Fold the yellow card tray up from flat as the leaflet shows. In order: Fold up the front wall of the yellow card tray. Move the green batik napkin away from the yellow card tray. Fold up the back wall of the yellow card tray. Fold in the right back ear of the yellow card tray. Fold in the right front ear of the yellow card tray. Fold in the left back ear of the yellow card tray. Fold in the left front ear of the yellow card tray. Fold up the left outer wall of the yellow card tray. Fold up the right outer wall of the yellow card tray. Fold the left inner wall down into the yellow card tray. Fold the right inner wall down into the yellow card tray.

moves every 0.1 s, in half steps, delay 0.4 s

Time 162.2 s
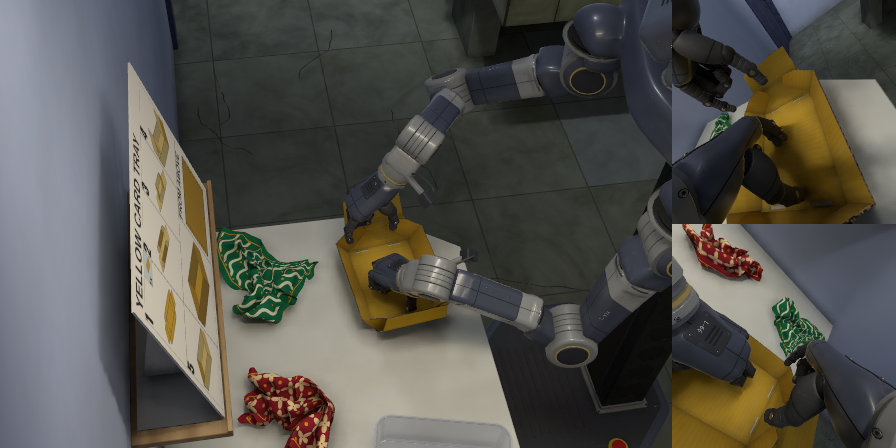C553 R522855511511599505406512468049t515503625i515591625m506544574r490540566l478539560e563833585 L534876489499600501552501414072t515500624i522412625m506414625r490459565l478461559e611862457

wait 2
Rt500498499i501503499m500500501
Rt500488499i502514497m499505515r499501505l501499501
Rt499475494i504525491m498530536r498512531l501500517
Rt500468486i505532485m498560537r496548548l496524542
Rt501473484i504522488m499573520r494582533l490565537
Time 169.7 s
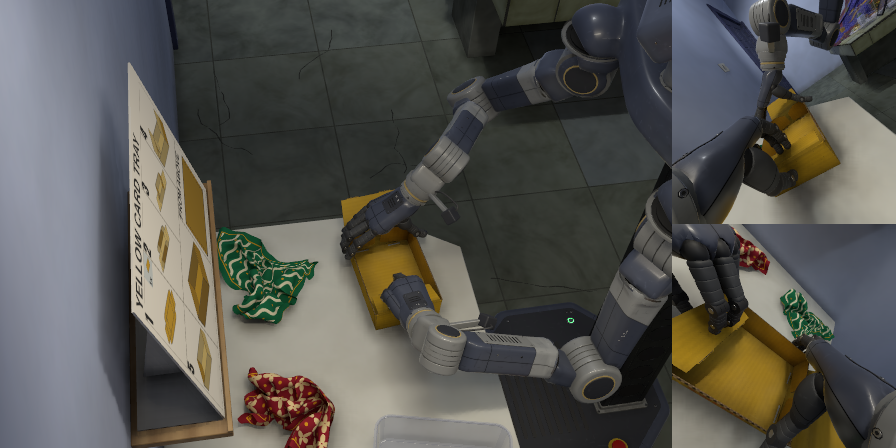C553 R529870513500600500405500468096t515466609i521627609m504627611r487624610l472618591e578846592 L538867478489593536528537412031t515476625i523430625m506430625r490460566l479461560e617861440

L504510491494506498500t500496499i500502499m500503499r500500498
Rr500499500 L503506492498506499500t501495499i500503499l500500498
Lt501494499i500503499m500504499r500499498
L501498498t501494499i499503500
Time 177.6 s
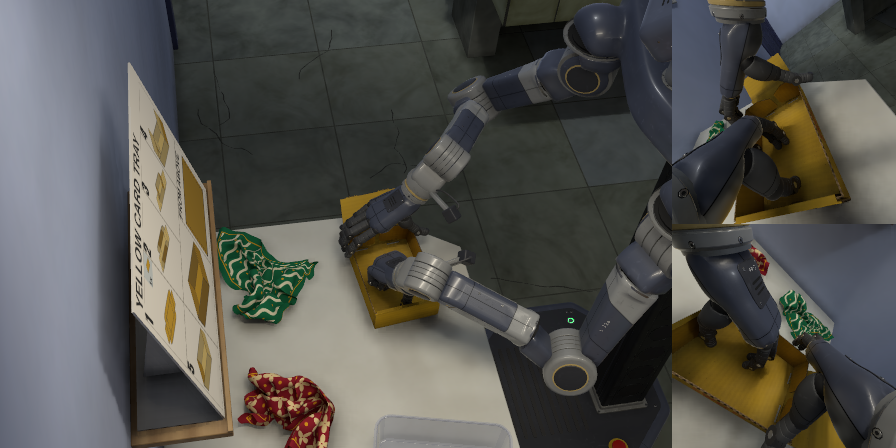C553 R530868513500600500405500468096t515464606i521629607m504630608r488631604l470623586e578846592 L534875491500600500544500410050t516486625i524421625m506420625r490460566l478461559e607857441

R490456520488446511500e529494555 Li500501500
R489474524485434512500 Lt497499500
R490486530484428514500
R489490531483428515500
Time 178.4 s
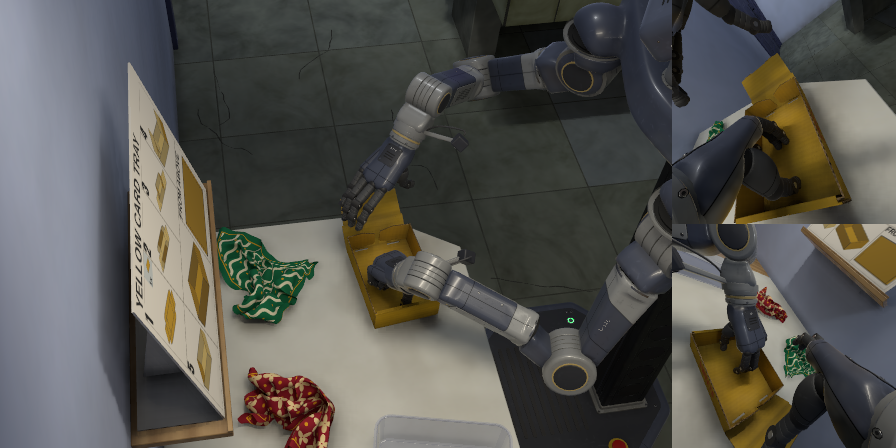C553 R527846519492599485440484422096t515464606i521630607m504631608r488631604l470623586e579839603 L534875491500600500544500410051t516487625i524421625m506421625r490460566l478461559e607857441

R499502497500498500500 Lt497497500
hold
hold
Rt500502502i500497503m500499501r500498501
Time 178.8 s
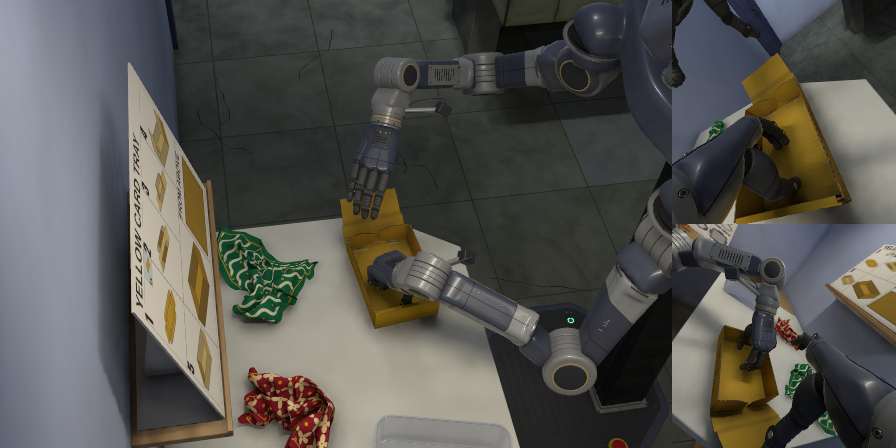C553 R525844525493596473476472407096t515464606i521630607m504631608r488631604l470623586e583839607 L534875491499600500544500410051t516487624i524421625m506421625r490460566l478461559e607857441

Rt502508508i501490510m501493506r499480508l500495505 Lt496497500
Rt500516514i502483514m502485513r500433503l503462519
Rt499519514i502479514m502482514r501418477l507427504 Lt496496500
Rt499516509i502485508m501486510r503435454l508425470
Rt500510504i501491504m500489506l505455456
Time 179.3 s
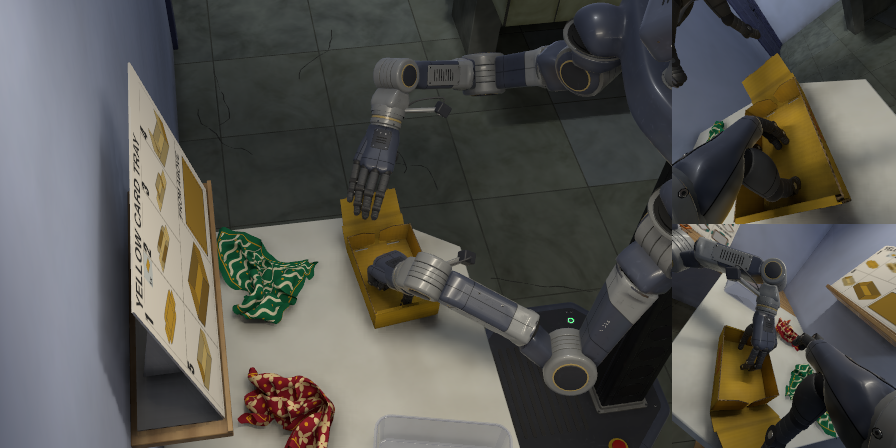C553 R525844524493596473476472407096t516466609i521627610m504629610r488626607l470621588e583839607 L534875491499600500544501410051t516487624i524421625m506421625r490460566l478461559e607857441

Rr501494481l502488469 Lm501499501
Rm500496501l501499492 Li501501501
R497500501500498500500t500504501i500493501m500494500r500500498l501501496
R491504521496486499500t500512501i500488501m500487500
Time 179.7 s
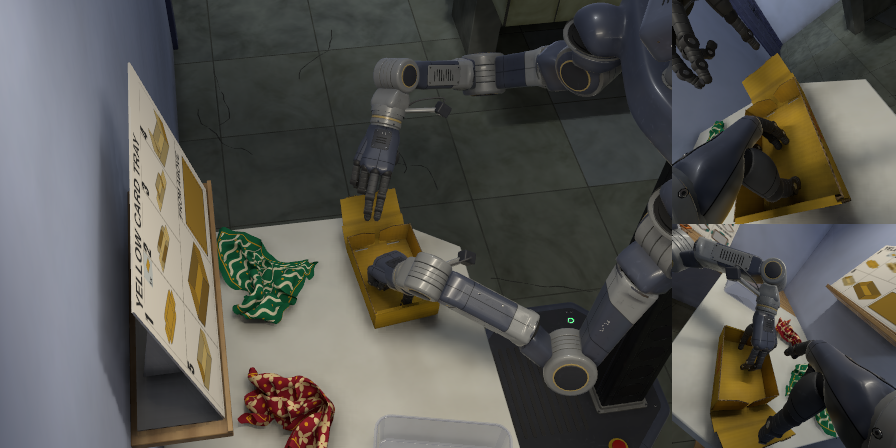C553 R526844524493596473476472407096t515485622i524608624m506612623r489542578l478542581e583839607 L534875491499600500544501410051t515486624i524420625m506421625r490460566l478461559e607857441

R485510545491474499500t499516501i500487500m500488500 Lt495495500i500501500
R481512555487470498500t499514500i500488500m500488500l500500499 Lm500499500
R481510555486468500500t500512500i500488500m500488500
R482508553488468500500t500514500i500487500m500488500 Lt495495501
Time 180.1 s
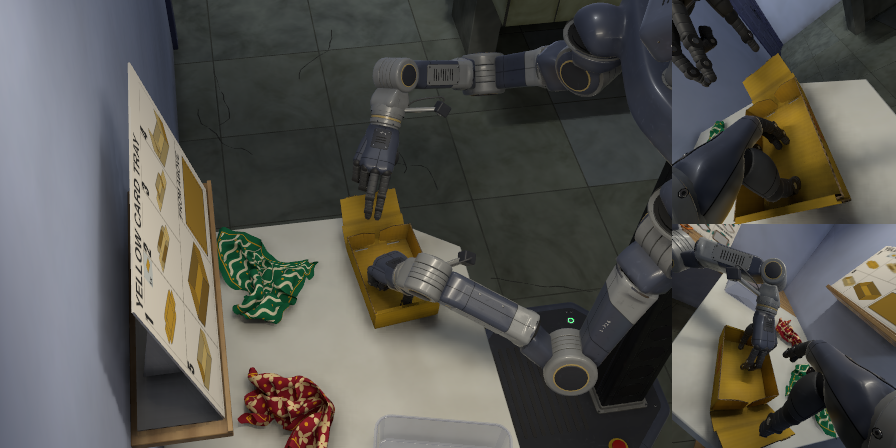C553 R525844525493596473478472407096t516490624i524601625m506604625r490540567l479539562e583839607 L534875490499600501544501410051t516486624i524420626m507421625r490460566l478461559e607857441

R482508550488468500500t500514500i500488500m500488500
R482510550487470498500t500512500i500488500m500488500e471472500
R482514550488472500500t500508500i500495500m500488500
R485534545493480500500t500502500i500495500m500495500
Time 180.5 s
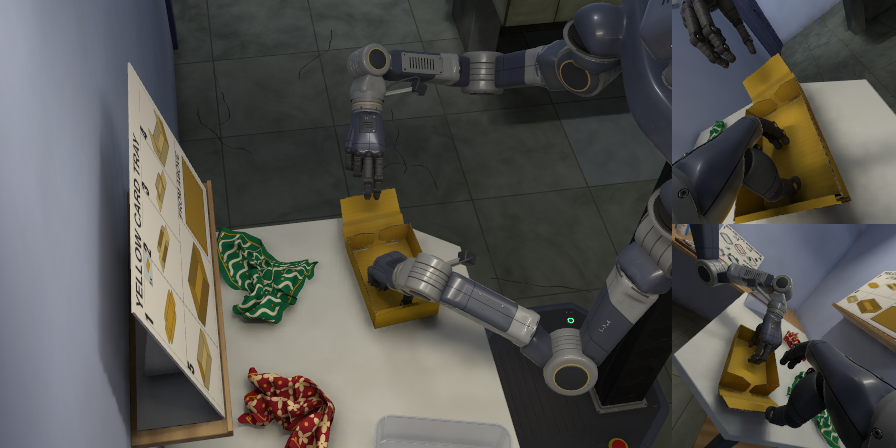C553 R521847538502592462502462408059t515510624i524583625m506585625r490540566l479539560e582838607 L534875491499600501544501410051t515486624i524420626m506420625r490460566l478461559e607857441

R490558537496490499500t500502500m500496500
R495580518t500505499i500495499m500497499r500500499l500500499 Lt495495499
R501586491t500502500i500499500m500498500 Lm500500501
R511552454t501506499i500497500m500497499e510524488 Li500501499
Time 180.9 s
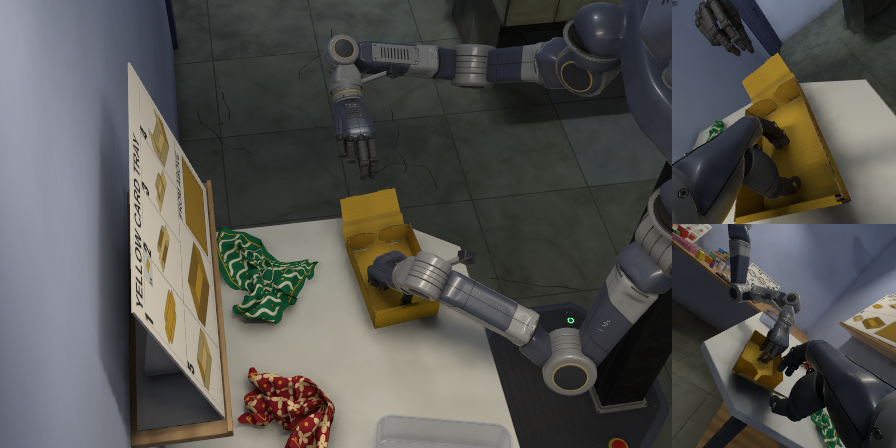C553 R519849548510589455519454413036t515522624i524573625m506573625r490540566l479539560e577834607 L534875491500600500544500410050t515486625i524421626m506420625r490460566l478461559e607857441

R517508425t500499500i500501500m500501500l501500500e511520490
R522478419502500501500i500501500r500500501
R521470423
R517478430 Li500499501
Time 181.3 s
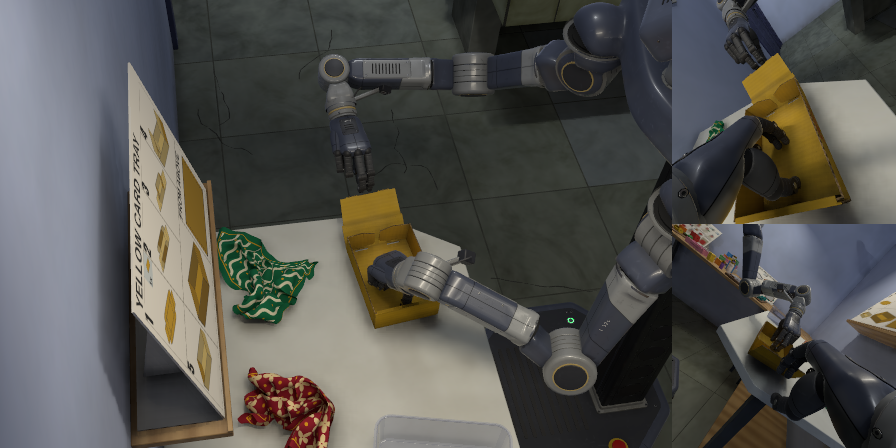C553 R518865549512588454520452415030t515525624i524569625m506570625r490540566l478539559e577837604 L534875491500600500544500410051t515486624i524421626m506421625r490460566l478461559e607857441

R515492433
R513506447
R509516461e502508489
R507524471e503506492
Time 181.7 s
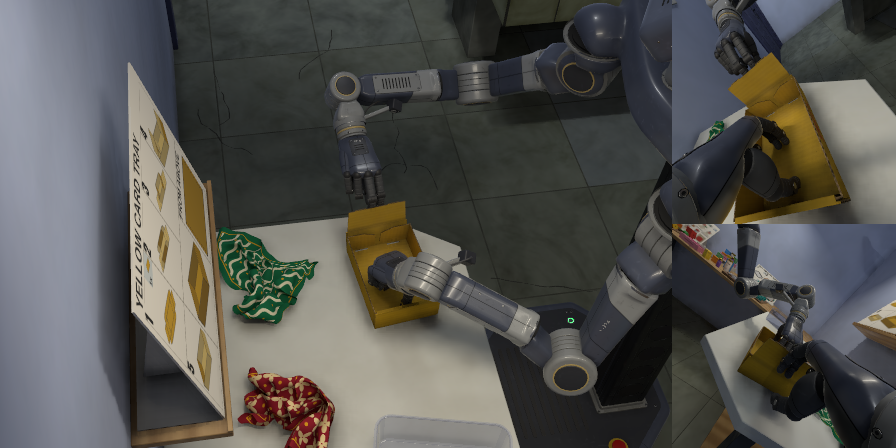C553 R523861533511588455521453414031t515524624i524570625m506570625r490540566l479539559e579840601 L534875491499600500544501410050t515486624i524422625m506420625r490460566l478461559e607857441

R505526477502500501500i500504501 Lt495494500
R502524482512500503500
R502520487526500505500t500503501i500498501m500497501 Lm500501500
R501520491532500506500t500503500i500498500m500499500r500500499
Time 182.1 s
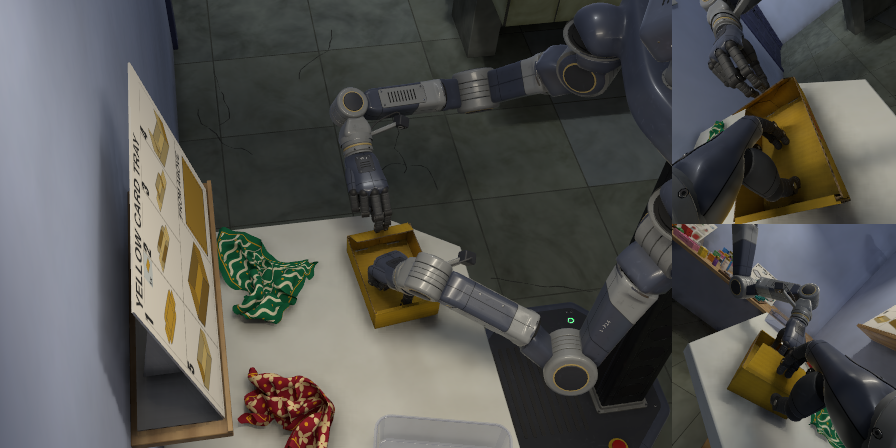C553 R526863522511588454521453414030t515524624i523568625m506570625r490540566l479539559e579843597 L534875491499600501544501410050t515486624i524421626m506420625r490460566l478461559e607857441

R498520496531500508500t501506499i500496499m500498499r500501498l500500499
R497520501529500507500r500500497l500500498
R498520503524500506500t500505499i500496499m500497500r500500497
R496516507514496504500r500500498l500501498
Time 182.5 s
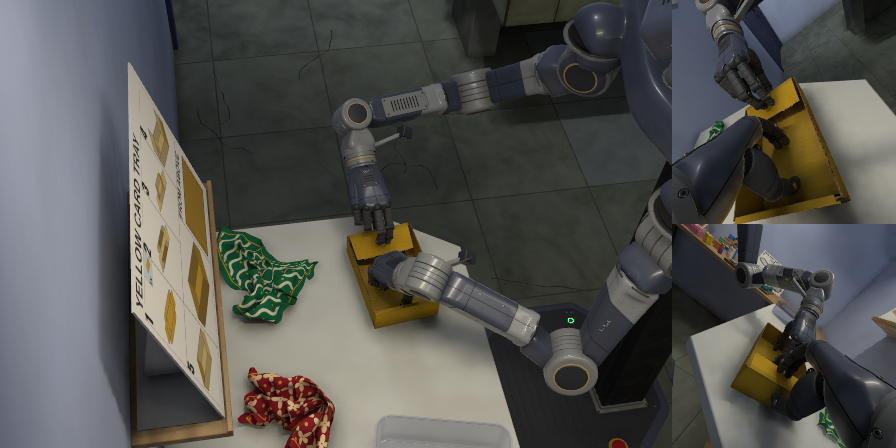C553 R527867520509594466522465409029t515525624i524569626m506569625r490540566l479539559e578842597 L534875491499600500544501410050t515486624i524421626m506420625r490460566l478461559e607857441

R495512508504494501500i500498500
Rt500503500i500497500m500497500
R496502502500498500500t500504499m500497499 Li500499499
Rt500505499i499495499m500496499r500501499
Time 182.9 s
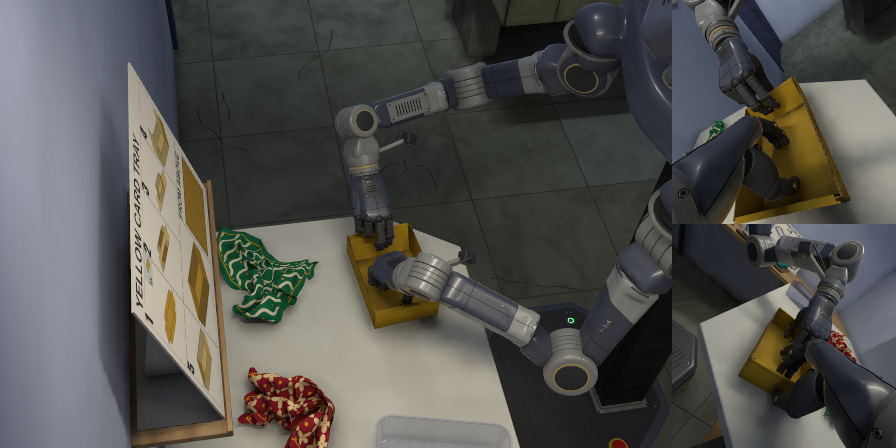C553 R526871521504599484524484404021t516531623i524566625m506568624r490540563l479539557e575839597 L534875491499600500544501410050t515486624i524421626m506420625r490460566l478461559e607857441

R497500501t500506499i499494499m500495499l500500499
Rt501505499i499493499m500494499 Li500500501
R498500503t501505498i499493498m500494498r500500499 Li500501501m501502501
R498500503t501507498i499492498m500493498r500500499l501500499
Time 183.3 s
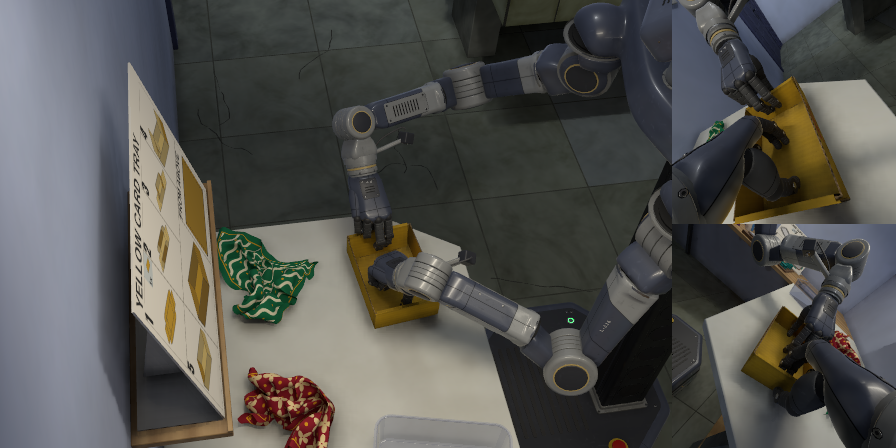C553 R526872522504599485527484405016t516535622i524566625m506566625r490541562l478540556e574838597 L534875490500600500544500410050t515485624i524420625m506420625r490460566l478461559e607857441

Rt501508498i499492498m500493498 Lm501503500
R497498501t501508498i499492498m500493498r500500499
Rt501510496i499490497m500492497l500500499e497494505
Rt501512495m499491496r500501499
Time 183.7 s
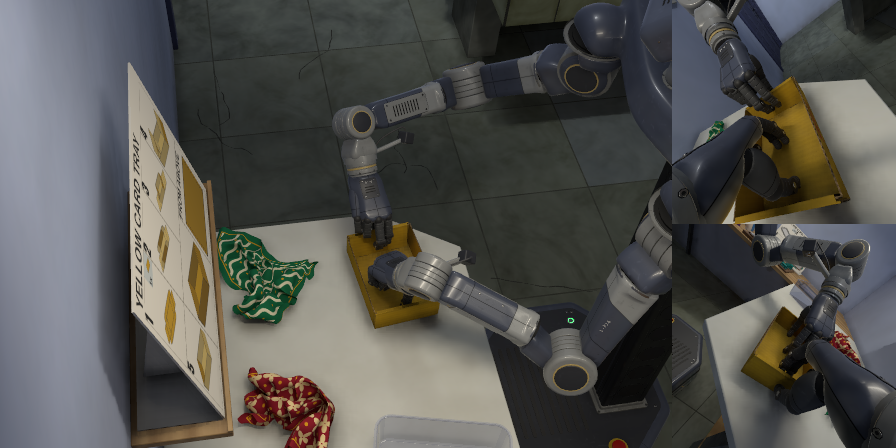C553 R526872522504599485527485405011t516538622i523564625m506564625r490541561l478540556e574838597 L534875491499600500544501410051t515486624i524420625m506420625r490460566l478461559e607857441

R498498503t501513495i499489497m499490496r500501499 Lt496495500
Rt501514495r500501499 Lm499500501
Rt501515494i498488496m500489496r500500499l500501499 Li500502500
hold
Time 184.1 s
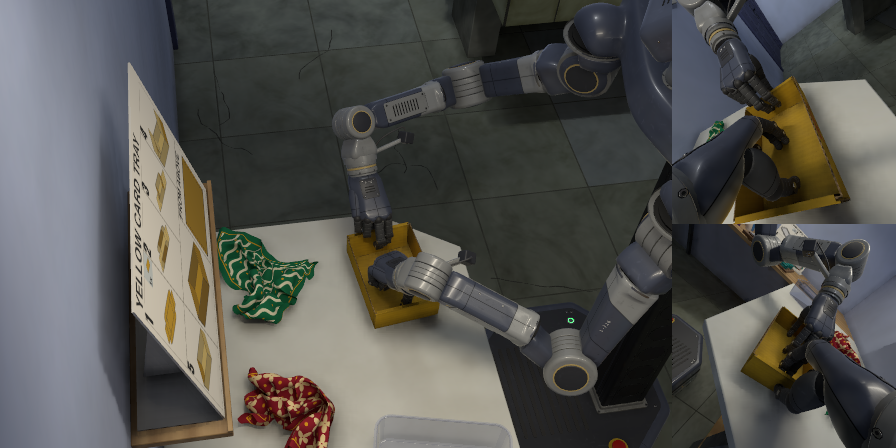C553 R526872522504599485527485405010t516539622i524563625m506563625r490541560l479540554e573838597 L534875491500600500544501410050t515486624i524420626m507422625r490460566l478461559e607857441

Rt502517493i498487496m500488495r500500499
R498496503m499488495 Lt497495500
R498494503t502519492i498486496 Lm499499500
hold
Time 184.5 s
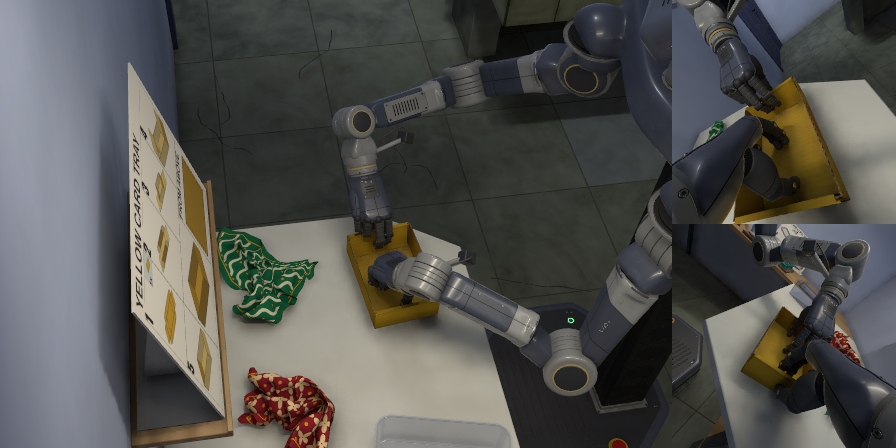C553 R526871522504599485527485405009t516539622i524563625m506563625r490542559l478541554e573838597 L534875491500600500544501410050t515486624i524420626m507422625r490460566l478461559e607857441

Rt502521491i497485495m499487494r500501499l500500499
Rt503522490i497485494m499486494 Lt497495500
Lm500499500
R497494501t503525488i498482494m500484493r499500499 Lt498495500i500502499
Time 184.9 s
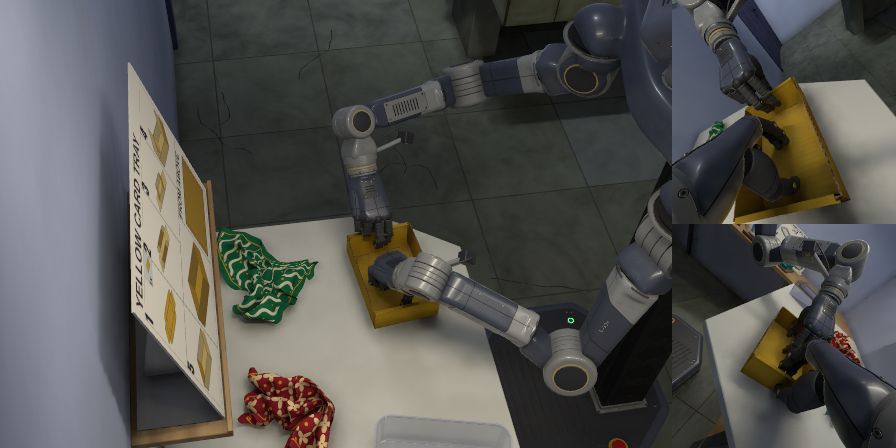C553 R526871522504599485527485405008t516539622i524562626m506563625r490542559l478541553e573838597 L534875491500600500544501410050t515486624i524420626m506422625r490460566l478461559e607857441

R497494501t504526487m500485493l501500499 Lm500498500
Rt503525487 Lt498495500i500502500m500498501
Rt504527486i497485494m499486494r500500499l500501499
R498498499
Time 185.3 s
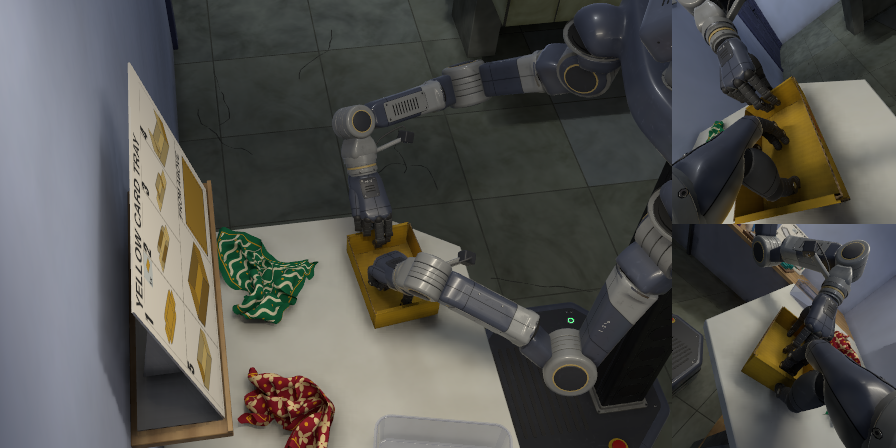C553 R526871522504599486527485405004t515541622i523560624m505560624r490543558l478541552e573838597 L534875491500600500544500410050t515486624i524420625m506421625r490460566l478461559e607857441

R498506499t503525487i498486494m499488494r500501499
R498514499
R498520499t502523489i498487495m500489494
R500526500t502522490 Lm500498501
R500534500i497488495m500489495
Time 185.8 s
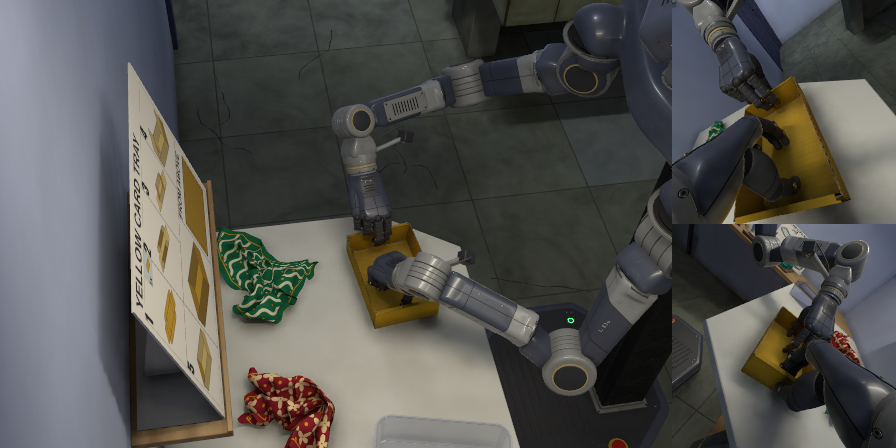C553 R526871522504599485527485405001t516542622i522557625m506557624r490542557l478542551e573838597 L534875490500600500544500410049t515486624i524422625m506421625r490460566l478461559e607857441

R498540499i498487495m499488495 Lt499496501
R498546499t503520491 Li500500501m501498501
R499548497
Lm501498501
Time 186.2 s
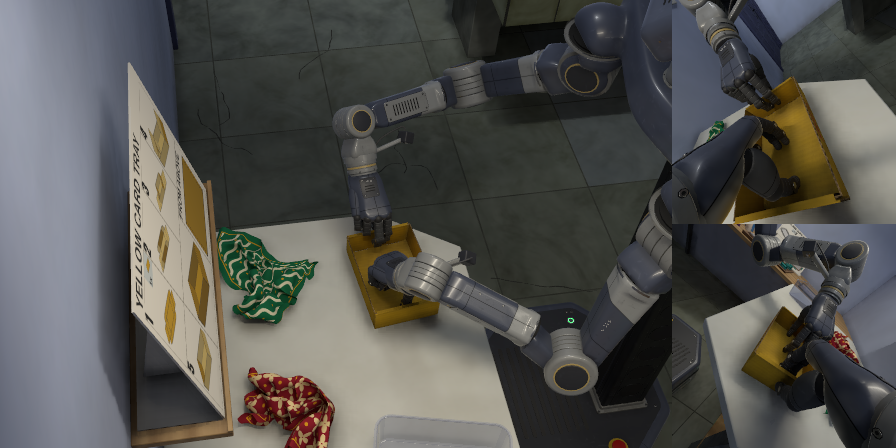C553 R526872522504599484527484405000t516542622i523557625m506558624r490543556l478542551e574838597 L534875490499600500544501410049t515485624i524421625m506421625r490460566l478461559e607857441

Lt500497500i500499499
hold
Lt500498500
R499532497t501510496i499493497m500494497
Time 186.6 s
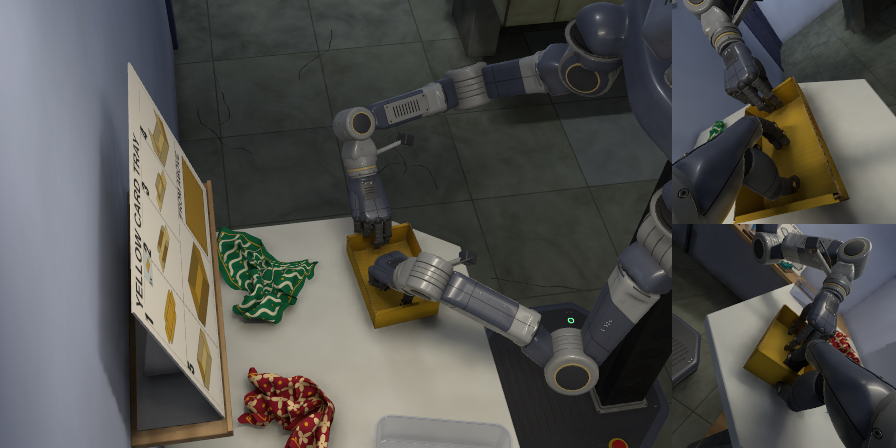C553 R526874522503599483527483405000t515543621i523558625m505558624r490543556l478542551e574839597 L534875490499600500544500410049t515485625i524422626m506420626r490460566l478461559e607857441

R499522497t499500500i500499500m500499500
R499514497t500498500i500501500m500501500
R499504497t500497500i500503500m500503500 Lt500498500m500499500
R499476497t500497500i500504500m500504500e490484505
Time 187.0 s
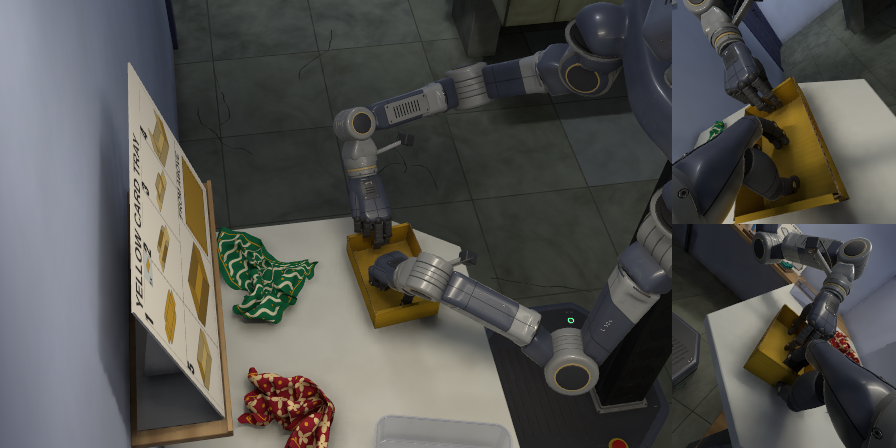C553 R526874522503599483527483405000t515543621i523558625m505558624r490543556l478542551e574839597 L534875490499600500544501410049t515485624i524421625m506420625r490460566l478461559e607857441

R499434497t500490501i500508500m500508500r500499502l500499501e481470511 Lt500498501
R500408500t500486502i500508501m501507501r500497504l501498505e477462514 L504508498i500500501
R502406504i500506500r500499503l501499503e478462512 L504462498
R508414517t500490501i500506500m501506500r500499506l501499505e487466516 L500420500m500499501
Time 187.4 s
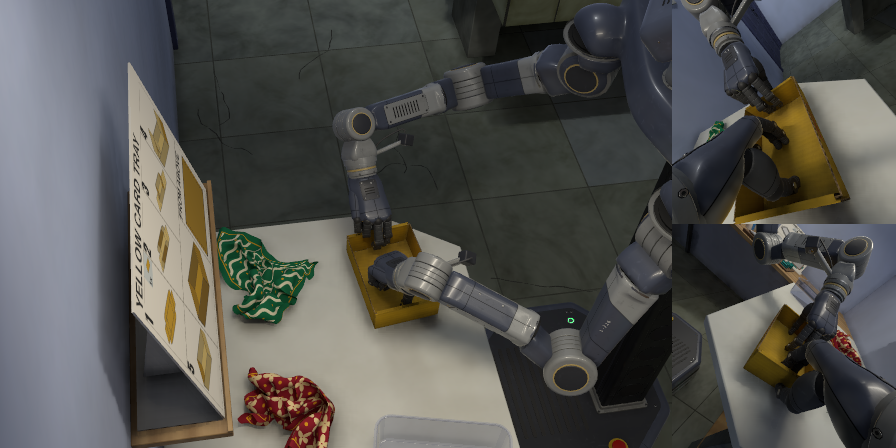C553 R526873522504599485527484405006t515540622i524560625m505561624r490543556l478542551e574839597 L534875490499600500544500410050t515486624i524421625m507421625r490460566l478461559e607857441

R524422537t500486501i500512500m500513500r500499505l501499504e501474527 L501398503t500501500m500501500
R532430554t500484501i500515500m500515500r500499505e513480535 L509402497t500507500i500495500m500496500
R533438562r500500502l500499502e518482535 L522412481t500507500
R524456547r500500502 L535426461t500505499
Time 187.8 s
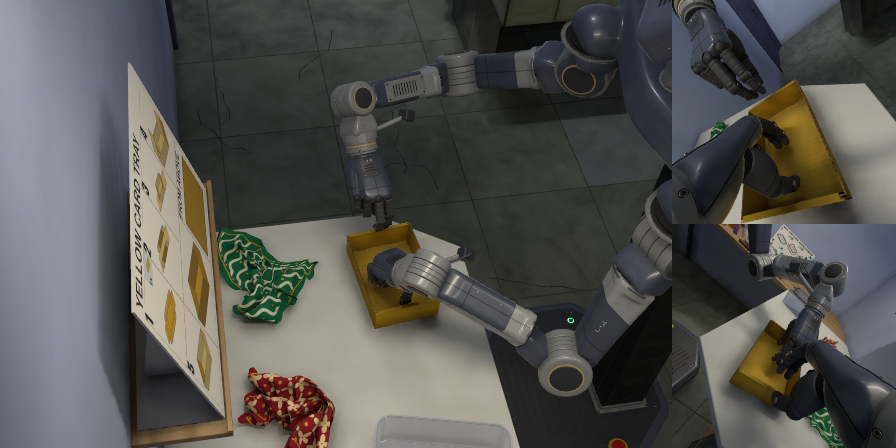C553 R525854523504599485527485405027t515526624i524569625m506568625r490541560l478540555e570832599 L534870490501600501543500410049t515484625i524421626m507419625r490460566l478461559e606856441

R513480520l500500501 L546444444t500502499m500499500
L552454434e515492455
L555456431e520480432
L544468447e519478438
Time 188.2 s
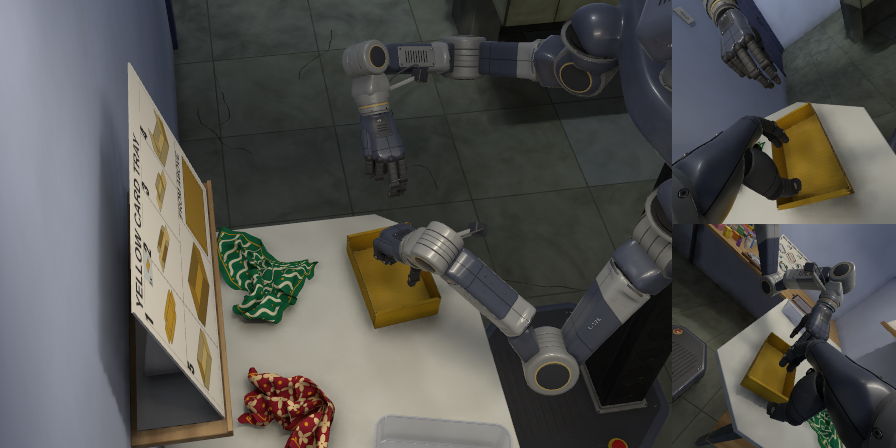C553 R531840534504599485527484405058t515511625i524584625m506583625r490540565l479539559e572827607 L537850488500600501543501410058t515489625i524417626m507416625r490460566l478461559e597850438

L524486475
hold
hold
hold
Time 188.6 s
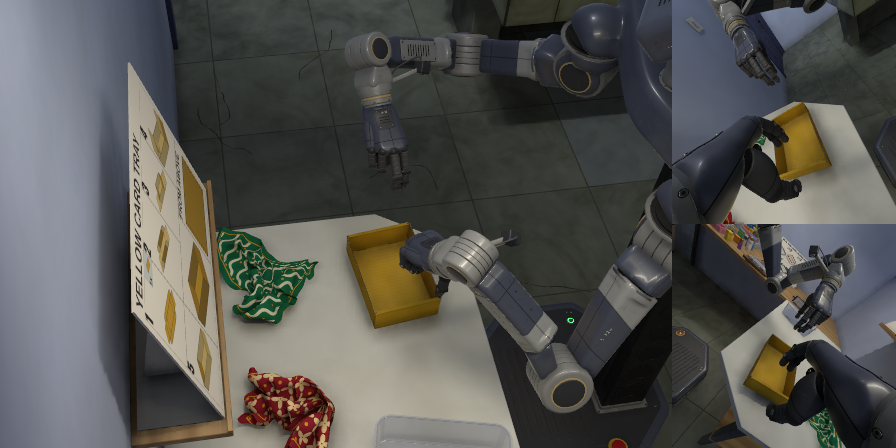C553 R532838536504599485527485405060t515509625i524584625m506584625r490540566l478539560e573827608 L548839474499600501543502410060t515490624i524416626m507415625r490460566l478461559e600847428

hold
hold
R506498499 L507498500
hold
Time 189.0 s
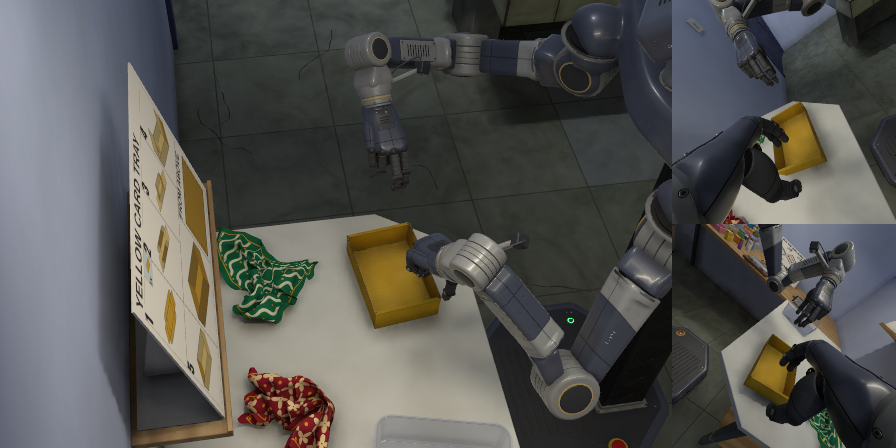C553 R532838536504599485527484405060t515509625i524584625m506584625r490540566l478539560e573827608 L549838473500600501543501410060t515490624i524416626m507415625r490460566l478461559e601846424

hold
hold
hold
hold
hold
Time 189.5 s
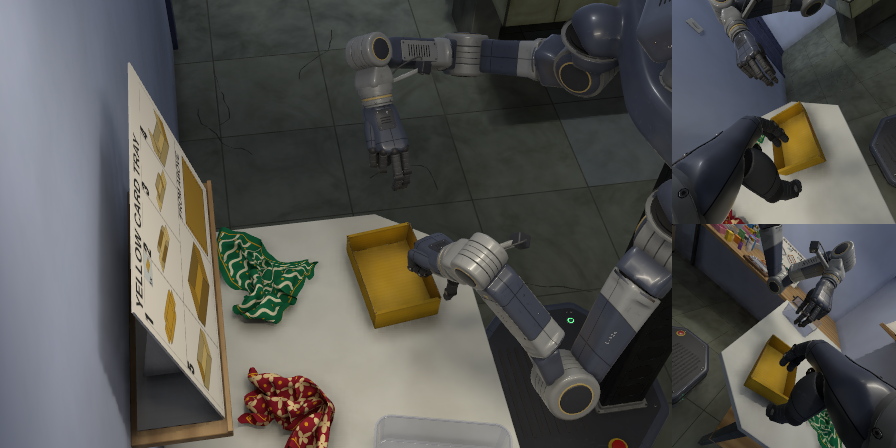C553 R532838536504599485527485405060t515509625i524584625m506584625r490540566l478539560e573827608 L550838473500600501543501410060t515490624i524416626m507415625r490460566l478461559e601846424

hold
hold
hold
hold
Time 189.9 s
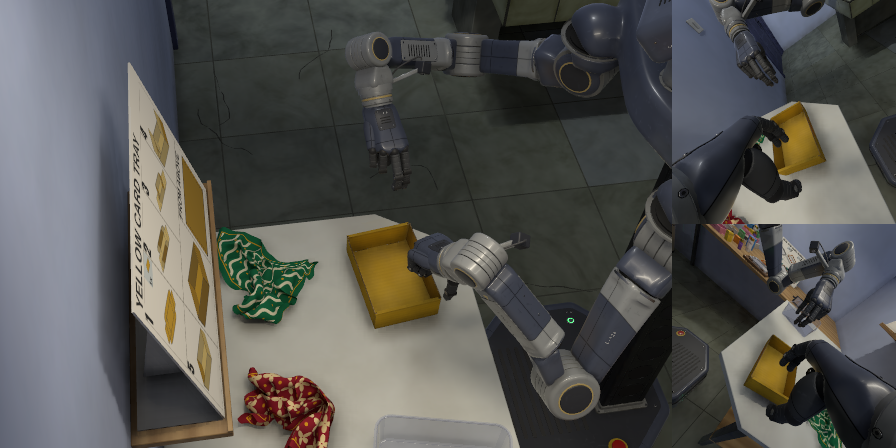C553 R532838536504599485527485405060t515509625i524584625m506584625r490540566l478539560e573827608 L550838473500600501543501410060t515490624i524416626m507415625r490460566l478461559e601846424

hold
hold
hold
hold
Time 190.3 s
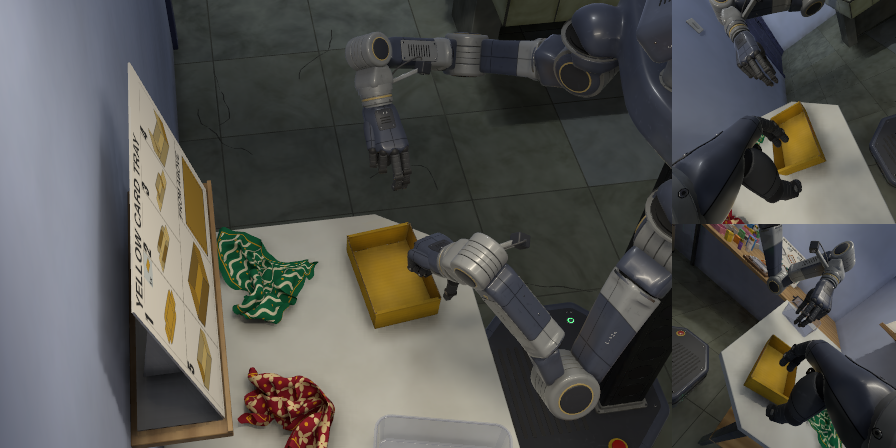C553 R532838536504599485527485405060t515509625i524584625m506584625r490540566l478539560e573827608 L550838473500600501543501410060t515490624i524416626m507415625r490460566l478461559e601846424

done
